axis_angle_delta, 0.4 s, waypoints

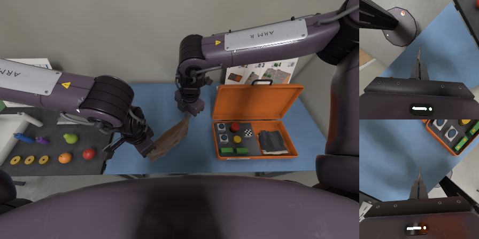R 430 -53 254, 0 0 -100, -77 -64 0, 2. L 290 115 254, 0 0 -100, 77 63 0, 2. Base. Head -3 58. Camera 125 -3 722, 52 -3 -85, -5 -100 0

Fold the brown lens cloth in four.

right position: 0.1 0.1 -1.0; gripper: 0.0
left position: 0.1 0.1 -1.0; gripper: 0.0
base: 0.0 0.0 0.0
head: 0.0 -0.1
